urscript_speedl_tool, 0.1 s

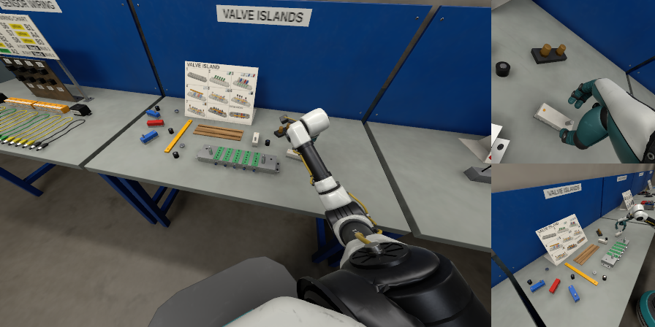R 254 494 551, 0 100 0, 39 0 92, 46, tips 15 16 124, 24 78 125, 6 77 125, -10 40 66, -22 39 60. Base. Head -23 46. Camera 571, 1 74 67, 100 -1 0

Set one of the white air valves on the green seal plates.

speedl(in_tool([-0.003, 0.002, 0.080, 0.00, 0.00, 0.00]), a=5)
rq_move(132)
set_thumb([0.000, 0.000, 0.000])
set_index([0.000, 0.000, 0.000])
set_middle([0.000, 0.000, 0.000])
set_ring([0.000, 0.000, 0.000])
set_little([0.000, 0.000, 0.000])
set_base([0.000, 0.000, 0.00])
set_head([0.00, 0.00])
